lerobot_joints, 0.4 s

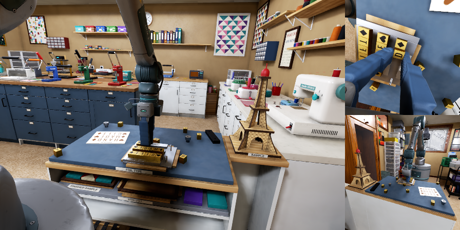R joints -5 40 108 -1 37 84, 535 44 50, -9 -2 -100, 97 22 -9, 21. Torso joints 206. Base. Camera 11 -259 340, 89 35 -30, 38 -92 3
{"j1.pos": -5.4, "j2.pos": 40.3, "j3.pos": 107.6, "j4.pos": -1.5, "j5.pos": 37.1, "j6.pos": 83.7, "grip.pos": 24, "t1.pos": 205.7, "forward.pos": 0.0, "left.pos": 0.0, "turn_left.pos": 0.0}

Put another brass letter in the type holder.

{"j1.pos": -5.5, "j2.pos": 39.7, "j3.pos": 109.3, "j4.pos": -1.1, "j5.pos": 34.1, "j6.pos": 83.5, "grip.pos": 22, "t1.pos": 205.7, "forward.pos": 0.1, "left.pos": 0.1, "turn_left.pos": 0.0}
